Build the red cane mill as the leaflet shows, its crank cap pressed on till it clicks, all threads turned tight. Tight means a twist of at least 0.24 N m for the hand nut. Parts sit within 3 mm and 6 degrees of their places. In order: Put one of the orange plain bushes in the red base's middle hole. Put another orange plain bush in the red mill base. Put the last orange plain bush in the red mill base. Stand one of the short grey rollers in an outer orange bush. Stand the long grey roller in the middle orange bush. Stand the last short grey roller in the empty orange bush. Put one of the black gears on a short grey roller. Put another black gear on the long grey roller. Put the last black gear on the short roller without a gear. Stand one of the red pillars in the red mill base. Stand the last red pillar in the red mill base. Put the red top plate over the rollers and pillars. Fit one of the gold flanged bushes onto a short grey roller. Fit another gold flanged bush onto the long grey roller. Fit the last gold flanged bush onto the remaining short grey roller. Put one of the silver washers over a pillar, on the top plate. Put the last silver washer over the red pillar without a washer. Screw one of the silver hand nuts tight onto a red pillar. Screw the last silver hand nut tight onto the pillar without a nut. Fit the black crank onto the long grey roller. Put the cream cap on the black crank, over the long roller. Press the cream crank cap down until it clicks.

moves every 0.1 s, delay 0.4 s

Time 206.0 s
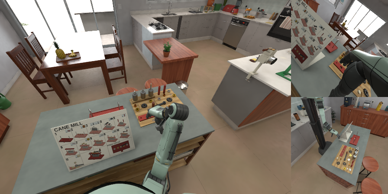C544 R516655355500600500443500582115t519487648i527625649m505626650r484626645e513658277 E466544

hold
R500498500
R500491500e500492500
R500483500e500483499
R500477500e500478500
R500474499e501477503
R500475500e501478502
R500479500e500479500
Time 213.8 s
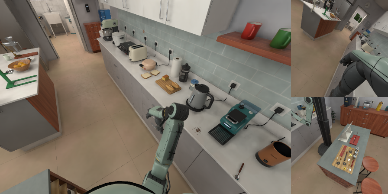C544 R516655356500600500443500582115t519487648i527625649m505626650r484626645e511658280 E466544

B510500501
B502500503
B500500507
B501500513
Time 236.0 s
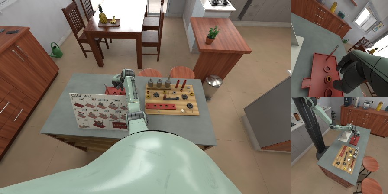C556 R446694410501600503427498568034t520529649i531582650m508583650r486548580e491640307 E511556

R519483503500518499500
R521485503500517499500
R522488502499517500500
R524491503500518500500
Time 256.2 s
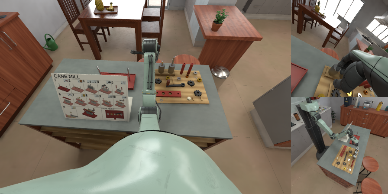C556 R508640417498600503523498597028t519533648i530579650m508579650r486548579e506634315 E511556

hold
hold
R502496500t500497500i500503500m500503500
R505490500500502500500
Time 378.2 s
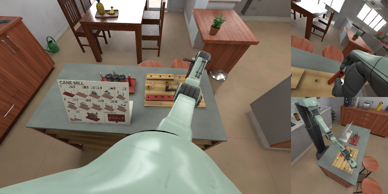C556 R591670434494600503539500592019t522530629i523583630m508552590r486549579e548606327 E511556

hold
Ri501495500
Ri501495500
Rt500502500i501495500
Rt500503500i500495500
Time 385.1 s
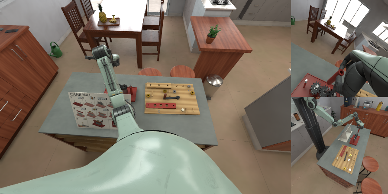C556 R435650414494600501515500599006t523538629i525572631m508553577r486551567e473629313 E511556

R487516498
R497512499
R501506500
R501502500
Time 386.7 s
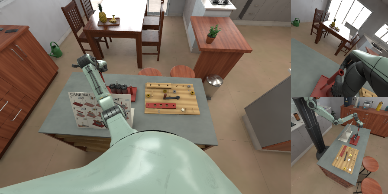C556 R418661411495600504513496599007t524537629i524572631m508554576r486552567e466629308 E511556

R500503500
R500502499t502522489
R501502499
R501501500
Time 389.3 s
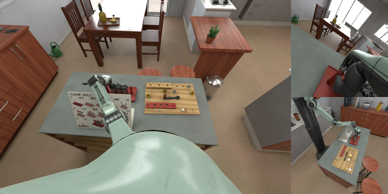C556 R418697411495600506513495599007t523538629i524572631m508554576r486552567e467633305 E511556

Rt501506498i501494497
R500500499t501500500i498500500
Rt501499500i496501500
Rt501499500
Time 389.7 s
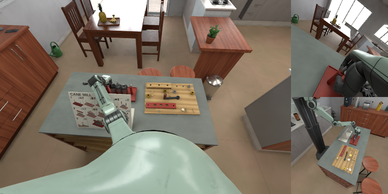C556 R418697411495600506513495599006t522538629i526572631m508554576r486552567e467633305 E511556

Rt500499499i499500499
Rt500496500i499502499
Rt500493500i499507499m500499504r500498503
Rt500495500i499508499m500498508r500498505
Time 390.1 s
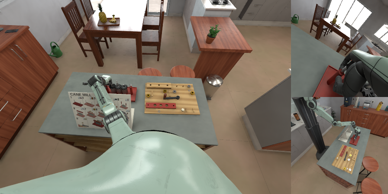C556 R417697411495600506513495599009t523536629i524574631m508554576r486552567e467633305 E511556

Rt499500500i499504500m500498509r500497510
Rt499503500m500500507r500499509
Ri500499500m500500505r500500509
Ri500499500m500500504r500500508
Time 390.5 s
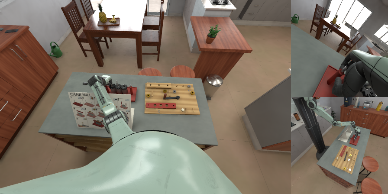C556 R418697411495600506513495599018t523530629i523580630m508553580r486550570e467633305 E511556

hold
hold
R500494500r500500502
R501487500
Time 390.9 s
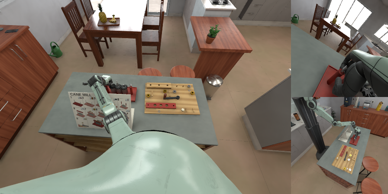C556 R418697411495600506513495599015t522533629i523580630m508552588r486549582e467633305 E511556

R501475500r500500498
R502465500r500500495
R509457498r500500495
R519456495499499500500r500500497
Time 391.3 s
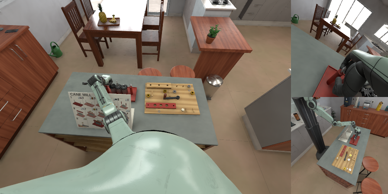C556 R418695411495600506513495599014t522533629i523580630m508552589r486549586e467633305 E511556

R531464491499498500500
R541474488r500500499
R548486486499499500500
R551495486499498499500
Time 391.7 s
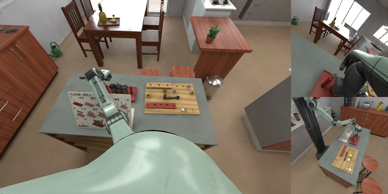C556 R422677410495600506512495599014t522533629i523580630m508552589r486549581e470636304 E511556

R551502486
R551507486498499500500
R551511486498498500500
R550513486
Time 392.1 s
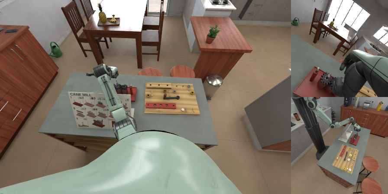C556 R439669405495600506510495599014t522533629i523580630m508552589r486549580e478642300 E511556

R549514486500499500500
R548515486500499500500
R547517486499499499500
R547519486499498499500
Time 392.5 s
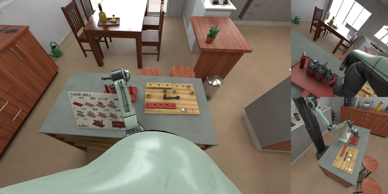C556 R461672399495600504508496600014t522533629i523580630m508552589r486549580e490649292 E511556

R547520487
R547521487500499500500
R546522487499499500500
R546523486499499499500
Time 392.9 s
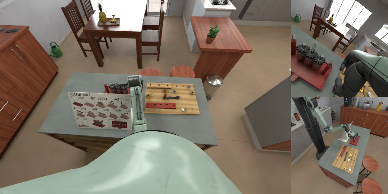C556 R486681393495600504505497600014t522533629i523580630m508552589r486549580e502656281 E511556

R545523487500499499500
R544524487500499500500
R544525488500498500500
R542526488
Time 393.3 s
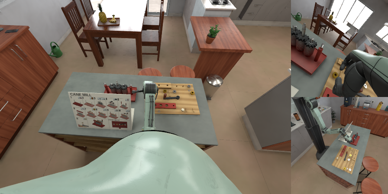C556 R504689388494600503503497600014t522533629i523580630m508552589r486549580e507658275 E511556

R537525489
R530523491499500499500
R518518495
R507513498
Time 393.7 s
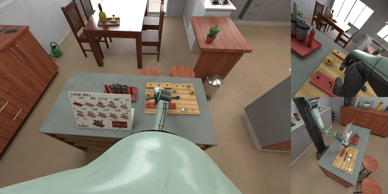C556 R526702382494600503500497600014t522533629i523580630m508552589r486549580e512659268 E511556

R502508499
R500504500
hold
R500500500
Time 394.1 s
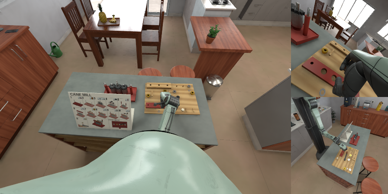C556 R535710379495600502500498600014t522533629i523580630m508552589r486549580e514659267 E511556

hold
hold
hold
R499505500t500496500i500503500
R499510501t500492501i499507500
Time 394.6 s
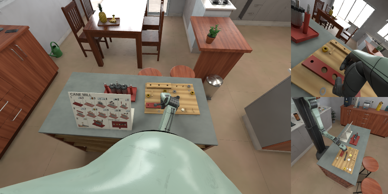C556 R535711379495600502500498600014t522533629i523580630m508552589r486549580e514659267 E511556

R500514501t500490501i499510501
R500515501t496490506i497510506
R500513500t497493507i498508507
R500509500i499504505
R500505500t499499502
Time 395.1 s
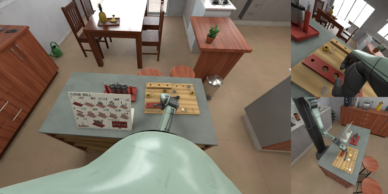C556 R535714380495600502500498600023t522527629i522585631m508552589r486549580e514659267 E511556

Rt500499501i500500501
Rt499500501
Rt500499501
R500503500t502501497i500498497
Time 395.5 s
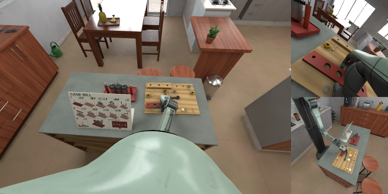C556 R535719380495600502500498600036t519518636i520595638m508552589r486549580e514659268 E511556

R499505500t503504493i501495492
R499507500i502495493
R500507500t502504496i501496496
R500506500t500498502i501496499
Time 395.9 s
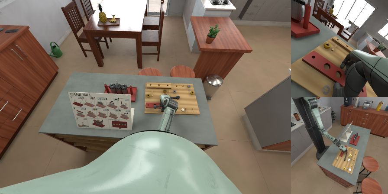C556 R535719380495600502500498600035t519519635i520594638m508552589r486549580e514659268 E511556

Rt500502502
Rt500512500i501488496m500500497r500500497
Rt501522496i503480492m500500496r500500496
R500505500t502524495i504479491m500500496
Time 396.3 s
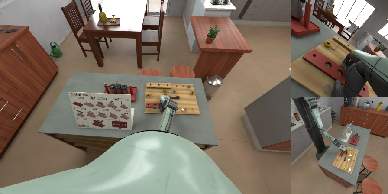C556 R535721380495600502500498600028t522523629i522589631m508552589r486549580e514659268 E511556

Rt502524493i504478491m500500496r500500497
Rt503524491m500500496r500500497
Rm500500496r500500497
Rt502524492m500500496r500501497
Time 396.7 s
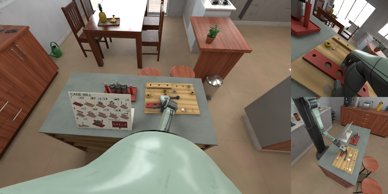C556 R535721380495600501501499600026t521524629i522587630m508552585r486549576e514659268 E511556

hold
R500501500m500500497r500501497
R500496500
R498487501m500501498r500501497
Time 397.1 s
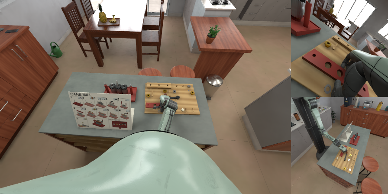C556 R535721380495600502501498600027t522524629i523587630m508552580r486549572e514659268 E511556

R496477502
R490467504
R483460506
R475459509
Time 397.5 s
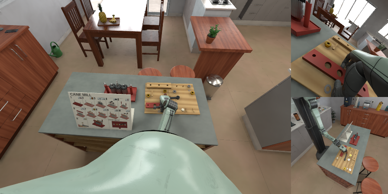C556 R534720379495600501500499600027t521524630i522587631m508553577r486550569e514659267 E511556

R468460512500500501500
R463462514500501501500
R461464514
R459466513
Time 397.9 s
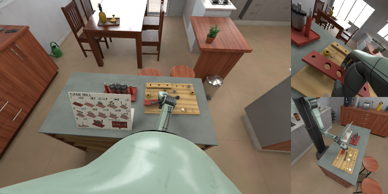C556 R527705382495600502501498600027t521524630i522587631m508553577r486551568e512659268 E511556

R459467514500500501500
R458470515
R457472515500501501500
R456472515
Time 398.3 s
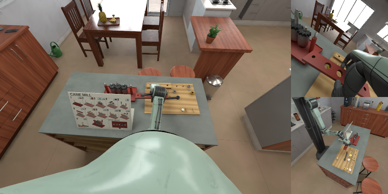C556 R510691388495600502502498600027t521524630i522587631m508553577r486551568e509658274 E511556

R456473515500500501500
R455475515
R455477515500501501500
R454479515
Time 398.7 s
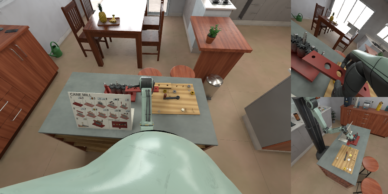C556 R493680393494600502503498600027t521524630i522587631m508553577r486551568e505656281 E511556

R453481516501500501500
R454485515501500501500
R457489514
R463496512500501501500t504524490m500501499r500501499
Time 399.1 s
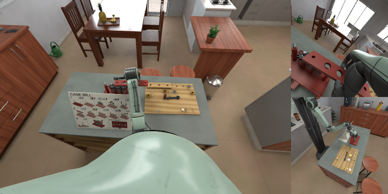C556 R473671400494600501504499600027t521524630i522587631m508553577r486551568e497651291 E511556

R470503510
R481511506501500501500
R490517503
R497520501
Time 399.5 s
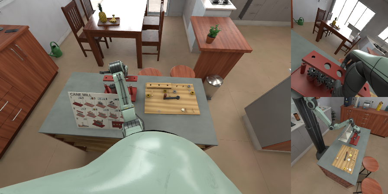C556 R450667408493600501505499600027t521524630i522587631m508554576r486551568e485643301 E511556

R500519499
R501513499
R501507499
R501501499
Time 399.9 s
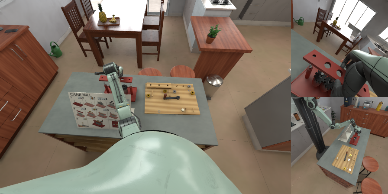C556 R444674410493600501505499600027t523524630i522587631m508554576r486552567e483641302 E511556

R501499498
R501498499
hold
hold
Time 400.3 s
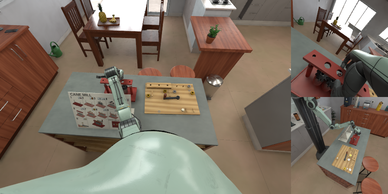C556 R444681410493600502505499600027t523524630i522587631m508554576r486552567e484643300 E511556

hold
hold
hold
R501495498
hold
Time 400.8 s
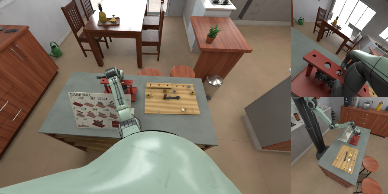C556 R444681410493600502505498600027t523524630i522587631m508554576r486552567e484643300 E511556

hold
R500496499t501524491
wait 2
R502497498500499501500
R503498498500498502500
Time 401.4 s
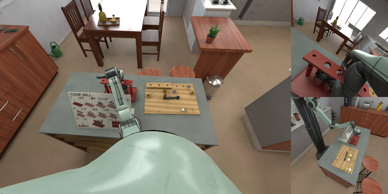C556 R444681409492600502505498600027t523524630i522587631m508554576r486552567e484643300 E511556

R502499499500498501500
R501499499
R500499499
R500499499
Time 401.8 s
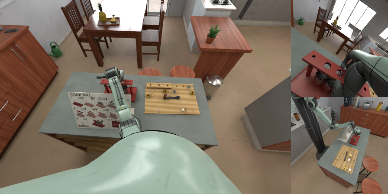C556 R445681409492600502504499600027t522525630i522587631m508554576r486552567e485644299 E511556

R500499499
R501499499
R501500499
R501501499
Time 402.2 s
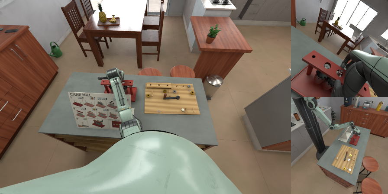C556 R445683409491600501502499600027t522525630i522587631m508554576r486552567e485644299 E511556

R501502499
R501503499
hold
hold
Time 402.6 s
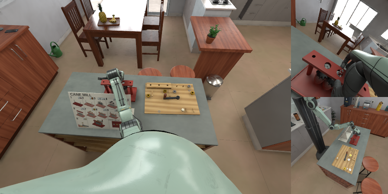C556 R445683409491600502502498600027t522525630i522587631m508554576r486552567e485644300 E511556

R500498499
R500494499
R500493500
R500492500
R501491500
hold
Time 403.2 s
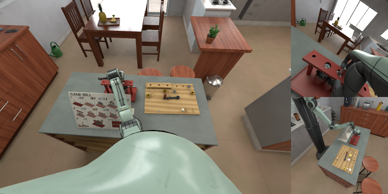C556 R445683409491600502503499600027t522525629i522587631m508554576r486552567e485644300 E511556

hold
hold
hold
R500495499
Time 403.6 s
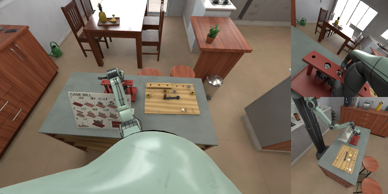C556 R445682409491600501502499600027t522525630i522587631m508554576r486552567e485644300 E511556

hold
hold
R500497499500501502500
R500498499500503503500
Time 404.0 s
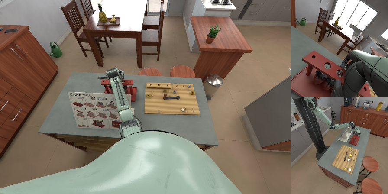C556 R445682409491600501502499600027t522525630i522587631m508554576r486552567e485644299 E511556

R501499499
R500499499
R500499500
R500499500
